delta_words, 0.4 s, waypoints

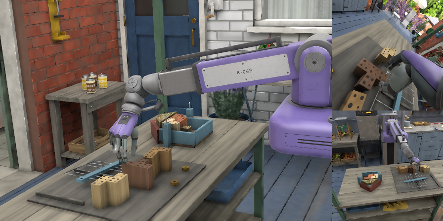R -149 563 1441, 0 100 0, -46 0 -89, 45, tips 15 17 122, 24 78 123, 6 78 123, -9 32 78, -18 32 71. Base. Camera 674, -1 28 96, 100 5 0

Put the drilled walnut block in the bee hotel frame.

R right 1 down 35 away 1 tipaway 0 open 1t500500500i500500500m500500500r500499500l501501500
